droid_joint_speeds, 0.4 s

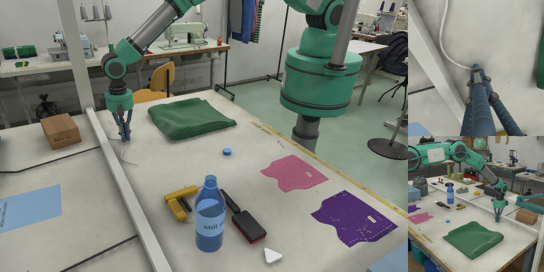R joints -40 64 12 54 0 51 55, 757 609 14, 0 0 -100, -26 -97 0, 6. Torso joints 260. Camera 191 1449 595, 23 -83 -51, -96 -27 1

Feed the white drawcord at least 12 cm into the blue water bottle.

[-0.01, -0.15, -0.01, 0.07, 0.00, 0.09, 0.01, 1.00, 0.000]
